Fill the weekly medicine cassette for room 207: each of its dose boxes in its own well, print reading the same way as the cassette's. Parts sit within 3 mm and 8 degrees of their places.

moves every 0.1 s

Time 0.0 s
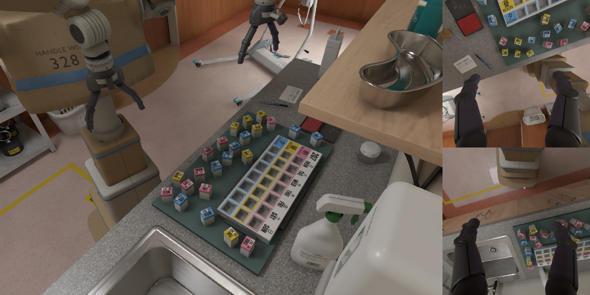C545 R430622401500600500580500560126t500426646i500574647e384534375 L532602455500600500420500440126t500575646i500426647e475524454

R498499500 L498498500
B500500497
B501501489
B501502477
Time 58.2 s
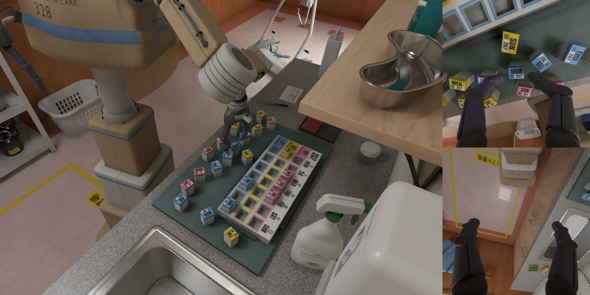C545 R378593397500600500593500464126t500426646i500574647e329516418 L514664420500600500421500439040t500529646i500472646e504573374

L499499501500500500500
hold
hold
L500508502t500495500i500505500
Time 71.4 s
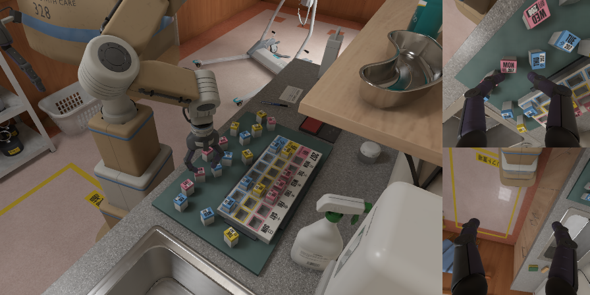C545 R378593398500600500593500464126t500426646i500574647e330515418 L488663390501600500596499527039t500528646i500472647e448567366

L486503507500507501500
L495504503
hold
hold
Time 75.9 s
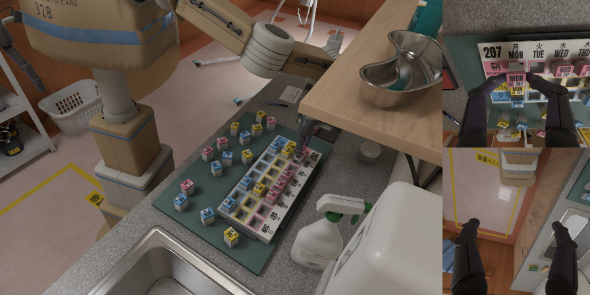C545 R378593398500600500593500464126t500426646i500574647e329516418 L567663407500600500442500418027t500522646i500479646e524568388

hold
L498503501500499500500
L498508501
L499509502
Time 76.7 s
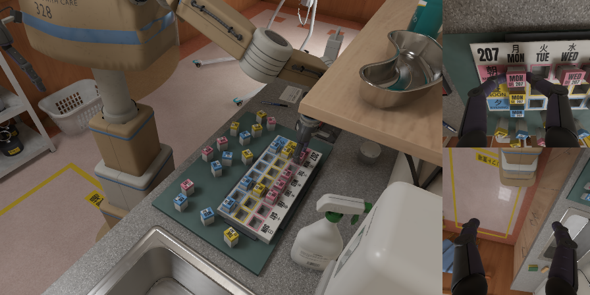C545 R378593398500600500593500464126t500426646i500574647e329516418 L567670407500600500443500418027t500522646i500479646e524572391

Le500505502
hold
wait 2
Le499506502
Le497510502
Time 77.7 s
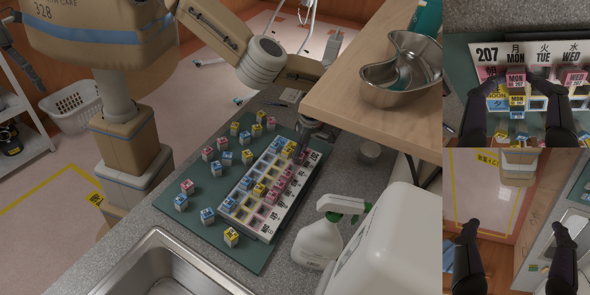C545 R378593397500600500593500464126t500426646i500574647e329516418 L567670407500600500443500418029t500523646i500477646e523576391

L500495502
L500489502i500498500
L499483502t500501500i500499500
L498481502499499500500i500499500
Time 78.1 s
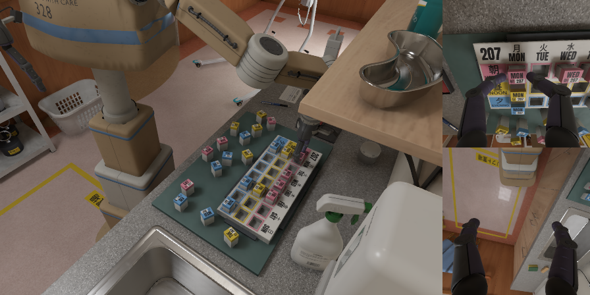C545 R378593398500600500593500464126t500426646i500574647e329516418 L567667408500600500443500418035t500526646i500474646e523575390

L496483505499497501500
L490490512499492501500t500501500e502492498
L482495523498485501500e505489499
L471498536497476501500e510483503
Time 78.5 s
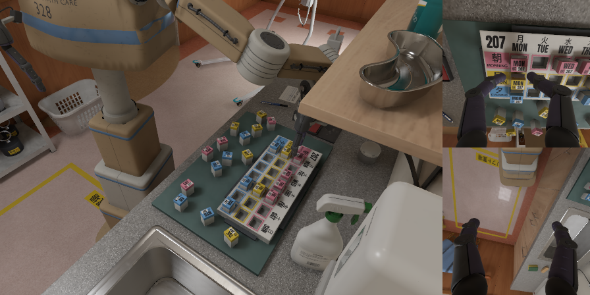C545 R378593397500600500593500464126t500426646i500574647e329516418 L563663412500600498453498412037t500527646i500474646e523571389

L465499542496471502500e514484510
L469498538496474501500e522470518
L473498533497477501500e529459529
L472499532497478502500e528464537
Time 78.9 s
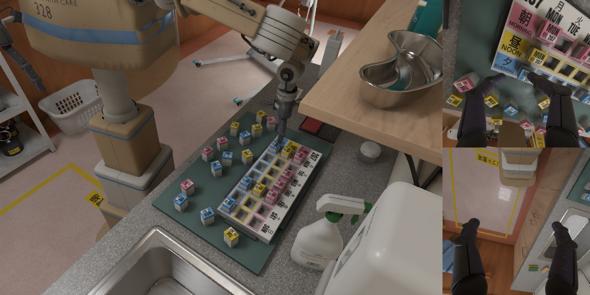C545 R378593398500600500593500464126t500426646i500574647e329516418 L551662427501600492489492401037t500527646i500474646e532559396

L469499537496474501500e525477547
L466499542496471500500e521484556
L468500536497475500500e514492549
L478500525498484501500e507499531
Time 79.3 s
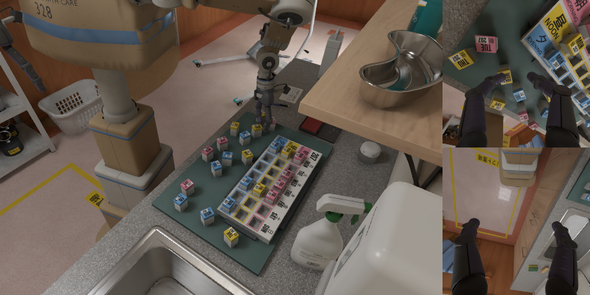C545 R378593398500600500593500464126t500426646i500574647e329516418 L538663442504599487525487404037t500527646i500474646e541551418

L489500513499491501500e502503514
L496501505e500503504
hold
hold
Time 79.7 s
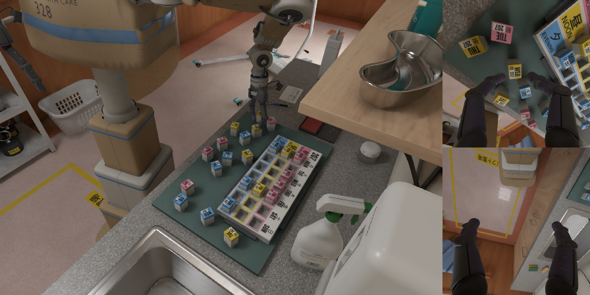C545 R378593397500600500593500464126t500426646i500574647e330515418 L536664445504599487533486407037t500527646i500474646e542552422

L500499502
hold
L500500501t500496500i500504500
L500508501
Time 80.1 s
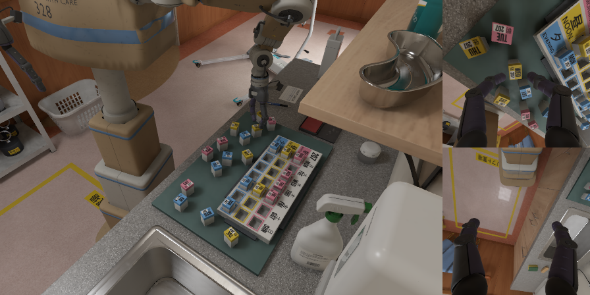C545 R378593398500600500593500464126t500426646i500574647e329516418 L536664445504599487533486407036t500527646i500474646e542552422

L500518501t500496500i500504500
L500518501t500496500i500504500e500510510
L499512501t500496500i500504500e499510504
L499505501t500496500i500504500
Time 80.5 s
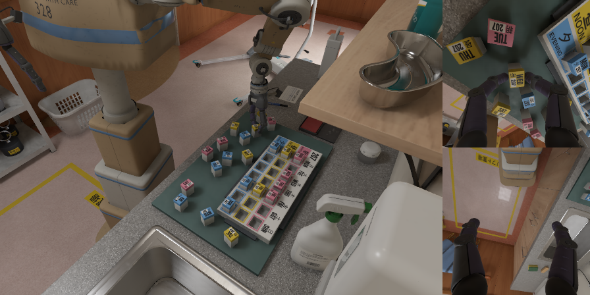C545 R378593398500600500593500464126t500426646i500574647e329516418 L536671445504599486533486407025t500521646i500479646e542556426

L499499501t500496500i500504500
L500493498500499500500t500498499i500503499
L500485493500497500500t500496498i500508497
L502472478500492500500t500493497i500513495
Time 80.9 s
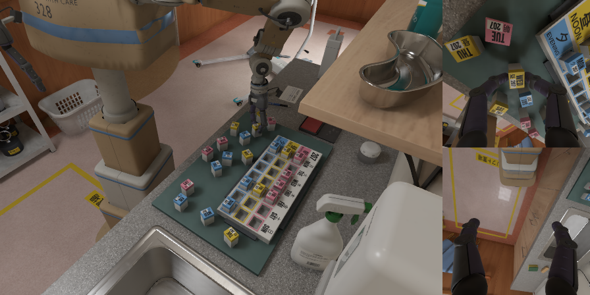C545 R378593398500600500593500464126t500426646i500574647e329516418 L536668444505599487535486407023t500520646i500480646e542555423

L506461462500486500500
Re502500500 L508466448500482500500t500492498e475482427
L509477439500479499500
L511489435499477499500
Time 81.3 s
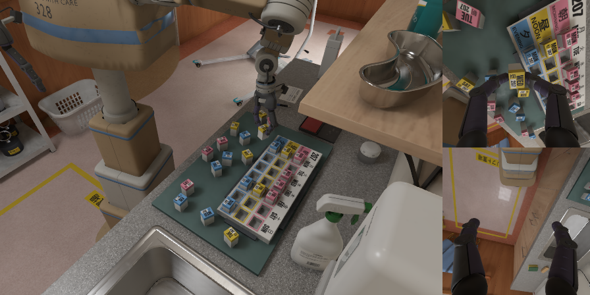C545 R378593397500600500593500464126t500426646i500574647e329516418 L539656423508599489556486418021t500519646i500481646e532547395

L510497438500477500500
L509506444500479500500
L508514452500482499500
L505516467499488499500
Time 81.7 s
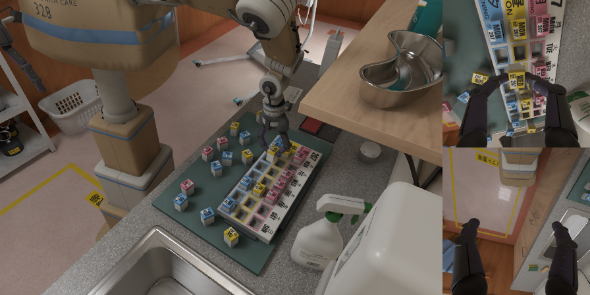C545 R378593397500600500593500464126t500426646i500574647e329516418 L543659399511599492577486438021t500519646i500481646e521542381

L502513482499493500500
L500507495500497500500
hold
L499498501
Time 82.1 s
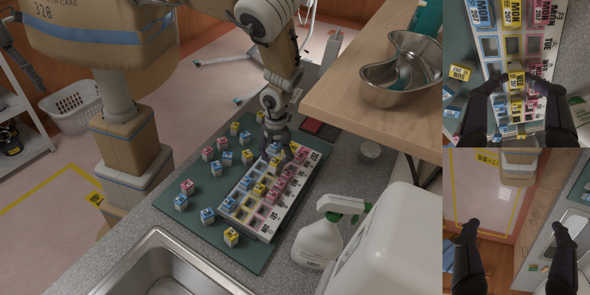C545 R378593398500600500593500464126t500426646i500574647e329516418 L544663394511599492581486443021t500519646i500481646e520544380

hold
L500499501
L500502502
L500506502
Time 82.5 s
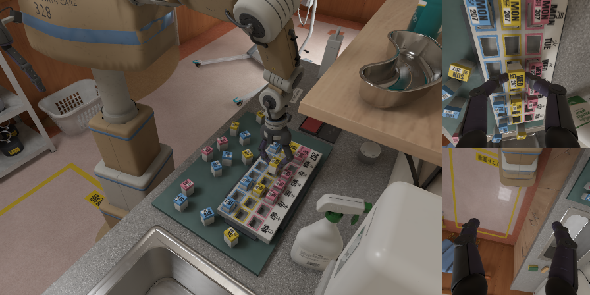C545 R378593397500600500593500464126t500426646i500574647e329516418 L544663394512599492581486443021t500519646i500481646e521544380

L499507502
L499507502
L499509501
L499512501
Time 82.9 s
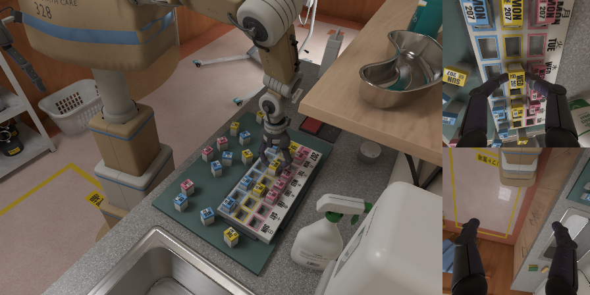C545 R378593398500600500593500464126t500426646i500574647e329516418 L544667394512599492581486443021t500519646i500481646e522547382

L499509502
hold
L500498501
hold
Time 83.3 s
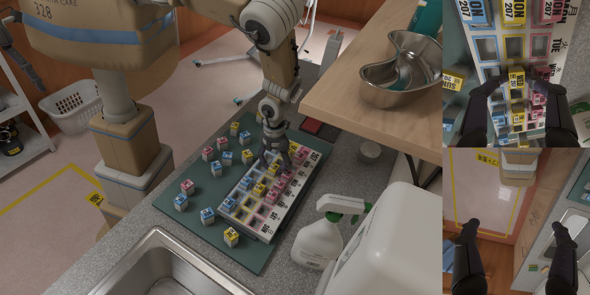C545 R378593398500600500593500464126t500426646i500574647e329516418 L544670394512599492581486443021t500519646i500481646e524549383

Lt500494498i500509497
L499498502t500498499i500504499
L498498502t500501500i500499500
L498498502t500503500i500497500
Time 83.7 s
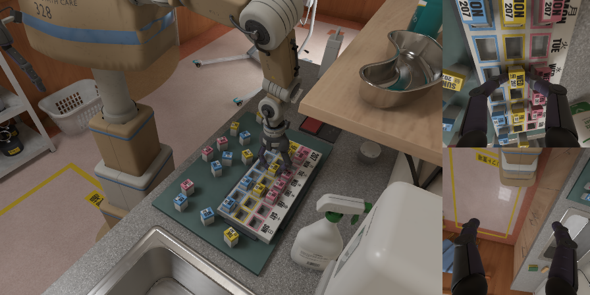C545 R378593397500600500593500464126t500426646i500574647e329516418 L544670394512599492581486443023t500520646i500480646e523549383

L498497502t500504500i500496500
L499491502
L499485502
L499482501t500501500
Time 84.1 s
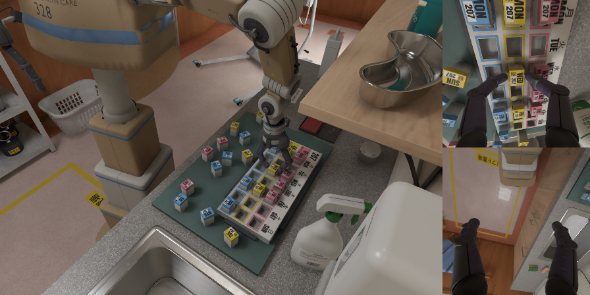C545 R378593398500600500593500464126t500426646i500574647e329516418 L544667395512599492581486443030t500524646i500477646e522547382

L499482502500501500500t500501500i500499500
L500488507500507500500
L501494514500514501500t500501500i500499500
L503498526501526502500
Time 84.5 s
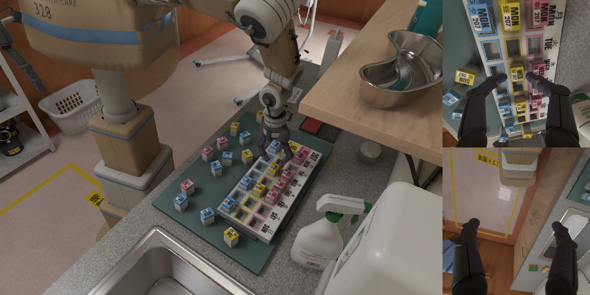C545 R378593397500600500593500464126t500426646i500574647e329516418 L544663397510599491575486435032t500525646i500476646e521544381

L504499535502538502500
L505499541502546501500
L505498542502547501500
L504498544502548501500
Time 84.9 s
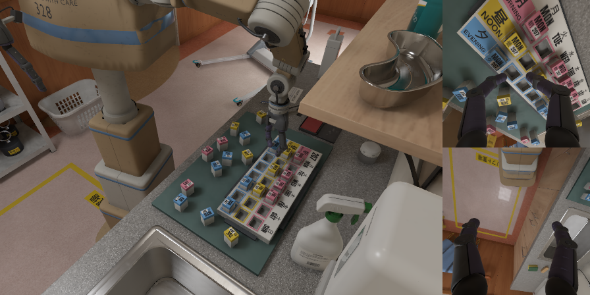C545 R378593398500600500593500464126t500426646i500574647e329516418 L546663412503600491525491404033t500525646i500476646e528550389

L505498543502549500500e521501531
L504498543502550500500e519498532
L503499543502550500500e516500531
L504498543502549499500e512502527
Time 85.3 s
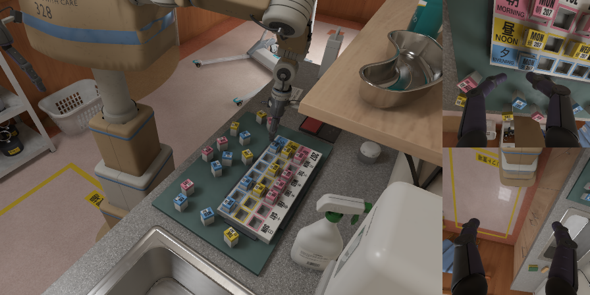C545 R378593398500600500593500464126t500426646i500574647e329516418 L548663430497600494457494410033t500525646i500476646e536551402

L504498544502550498500
L503499542502548497500
L503499542502548497500
L503499535501540498500
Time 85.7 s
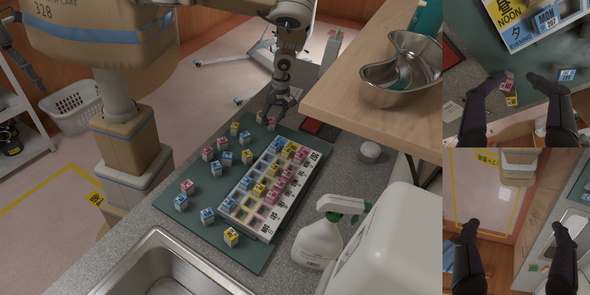C545 R378593398500600500593500464126t500426646i500574647e329516418 L550663447499600499409498458033t500525646i500476646e540552413

L502500528501532499500
L501502517500519499500
L500503508500509499500
L500502503
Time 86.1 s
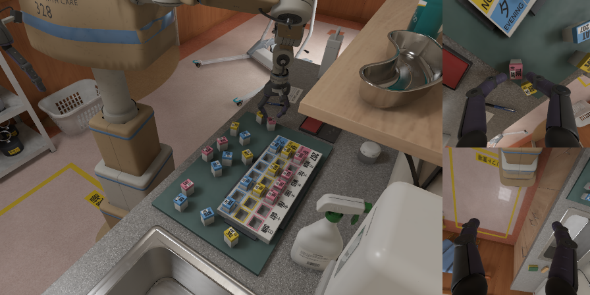C545 R378593398500600500593500464126t500426646i500574647e329516418 L551664455500600500401500488033t500525646i500476646e542553420

L499500501
L499499501
hold
L499500501t500496500i500504500
L499507501500501500500
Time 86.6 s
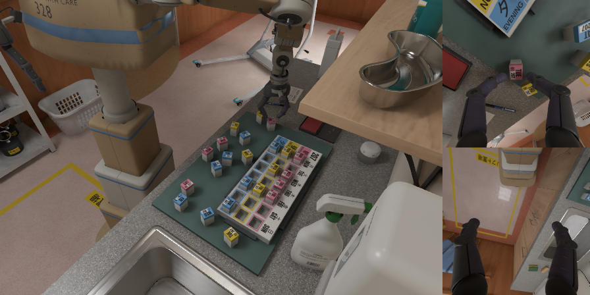C545 R378593398500600500593500464126t500426646i500574647e329516418 L551664455500600500401500489031t500525646i500476646e542553421

L500516501500502500500t500496500i500504500e500510508
L500516501t500496500i500504500e500511507
L499511500t500496500i500504500e500508505
L499504501t500501500i500501500e500504503
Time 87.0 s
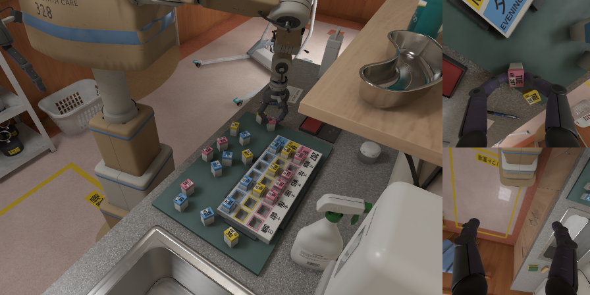C545 R378593398500600500593500464126t500426646i500574647e329516418 L551670455500600500400500490023t500520646i500480646e542557423

Lt500498499i500504499e500501501
L499493501t500494498i500509497
L500485500500499500500t500491497i500512496
L501471495500492500500
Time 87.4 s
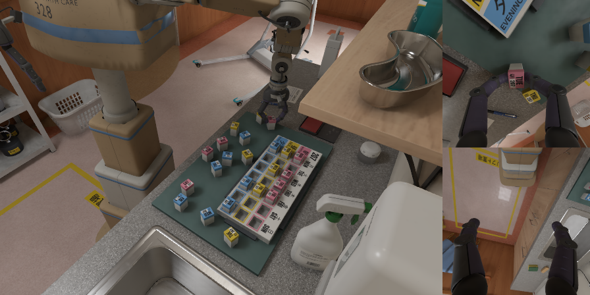C545 R378593398500600500593500464126t500426646i500574647e329516418 L551668455500600500401500490021t500519646i500481646e542556422

L502460488500484500500t500491497i500512496
L502466478500471500500
L503478469499460500500t500492498
L502490464499452500500
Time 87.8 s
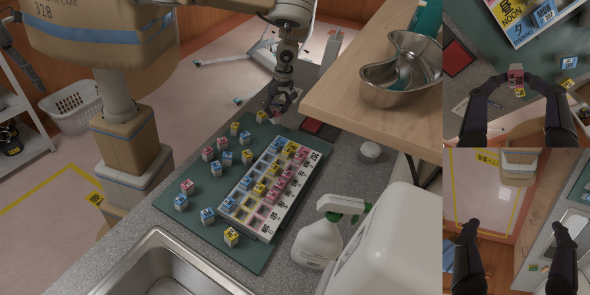C545 R378593397500600500593500464126t500426646i500574647e329516418 L552656446500600500412500453021t500519645i500481646e538550407

L501496466500450500500
L497498467500449500500
L493498470500449500500
L488499472499449500500
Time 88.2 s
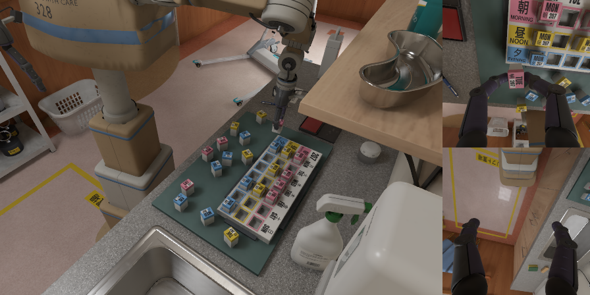C545 R378593398500600500593500464126t500426646i500574647e329516418 L551655431500600500464500407021t500519646i500481646e533548397

L487499474500449500500
L490499472500450500500
L497499466500449500500
L512499457500451500500
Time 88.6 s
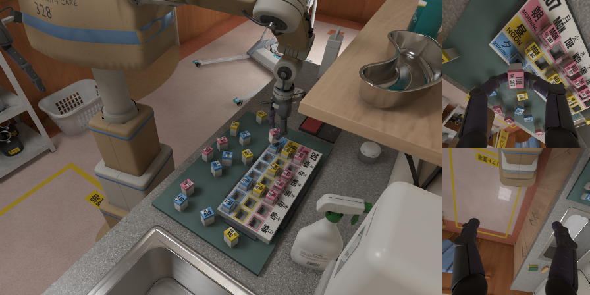C545 R378593398500600500593500464126t500426646i500574647e329516418 L547655419500600500535500406021t500519646i500481646e529544389

L527501449500453500500
L531508452500462500500
L526514465500473499500
L516515481500484499500
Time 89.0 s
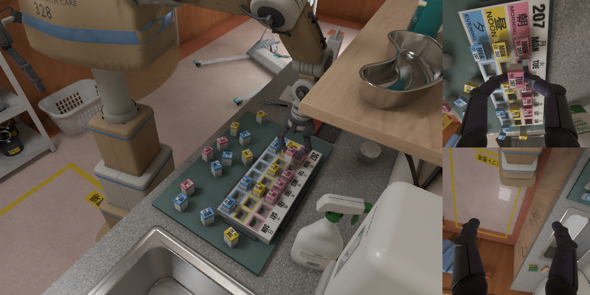C545 R378593397500600500593500464126t500426646i500574647e329516418 L559659400500600500578501438021t500519646i500481646e529543389

L505511494
L500506500
hold
hold
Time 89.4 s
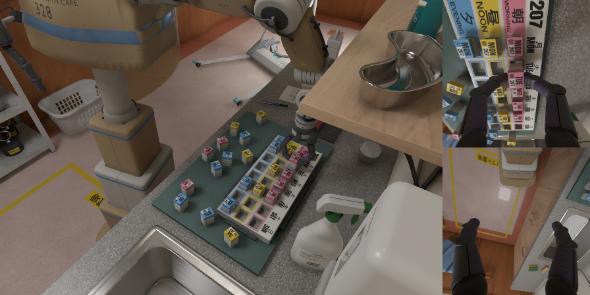C545 R378593398500600500593500464126t500426646i500574647e329516418 L560663397500600500582500442021t500519646i500481646e530545391

hold
L499503501500499500500
L500507501
L500508502
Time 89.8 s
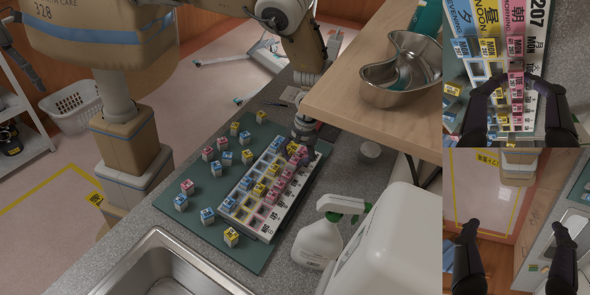C545 R378593397500600500593500464126t500426646i500574647e329516418 L560665397500600500582500443021t500519646i500481646e531546393

L500507501
L499509501e507505512
L499511501e509507516
L499508501
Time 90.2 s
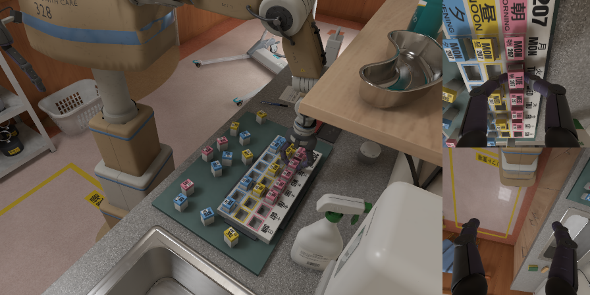C545 R378593397500600500593500464126t500426646i500574647e329516418 L560669397500600500582500443021t500519646i500481646e534548397

hold
hold
hold
L499499502t500494498i500510497
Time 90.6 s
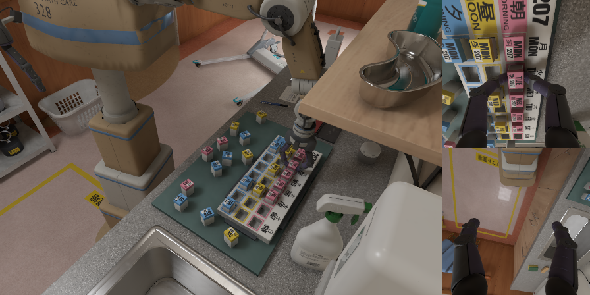C545 R378593398500600500593500464126t500426646i500574647e329516418 L560670397500600500582500443020t500519646i500481646e534549398

L498498502t500498499i500503499
Lt500501500i500499500
L498497502t500503500i500497500e502497502
L498490502t500505500i500495500e499493498
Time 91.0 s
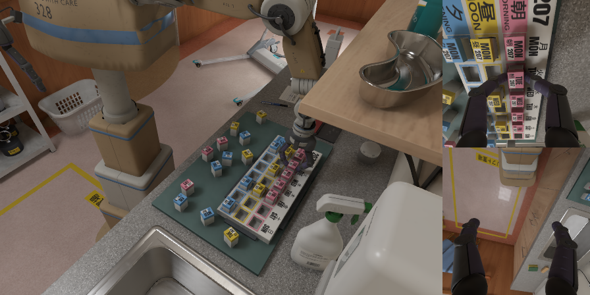C545 R378593397500600500593500464126t500426646i500574647e329516418 L560670397500600500582500443025t500521646i500479646e534548398

L498483502t500509500i500491500
L498477503500501500500t500507500i500494500
L494476504500504500500t500504500
L485483508499514500500
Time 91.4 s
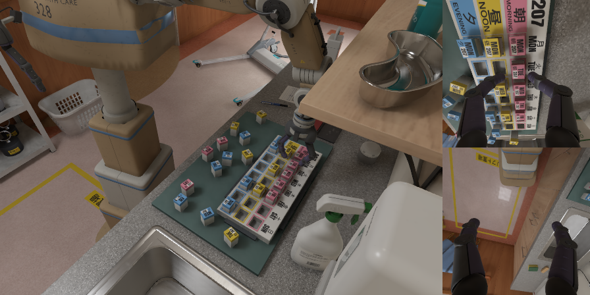C545 R378593397500600500593500464126t500426646i500574647e329515418 L558661398501600500579500439039t500529646i500472646e531543393

L475493514499526500500
L465498520500538500500
L456498524500547500500
L451498527500552501500
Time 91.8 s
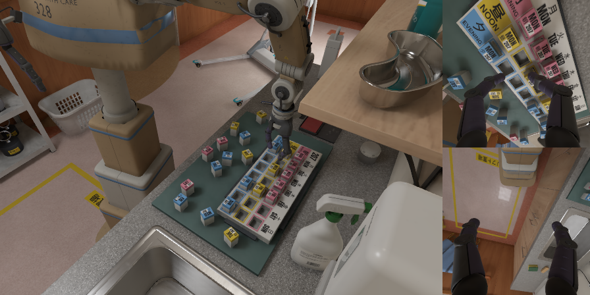C545 R378593398500600500593500464126t500426646i500574647e329515418 L543661406501600500534499406040t500529646i500472646e527541387

L450498527500553501500
L450499527500554500500e498506497
L451499526500554500500e504509504
L450499527500554501500e510510512
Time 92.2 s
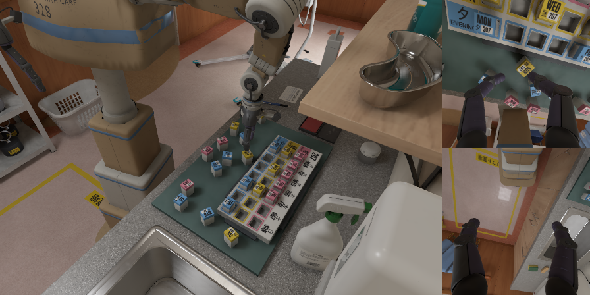C545 R378593397500600500593500464126t500426646i500574647e329515418 L523661417501600499459500409040t500529646i500472646e526544386

Re502501500 L451499527500553501500e519508526
L456501524500548500500e526510537
L462504520500541500500e524514540
L474507514500528501500e515515531
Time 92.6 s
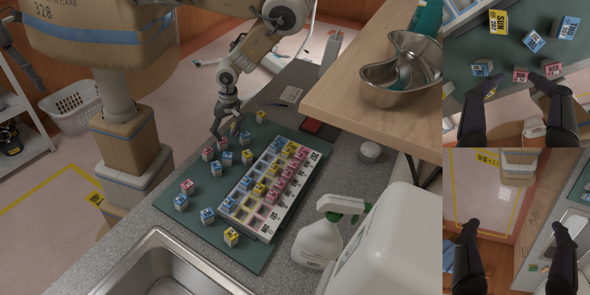C545 R378592398500600500593500464126t500426646i500574647e329516418 L506662426501600499413500450040t500529646i500472646e535549400

L485508508500516501500
L494505504
hold
L500499501500500500500
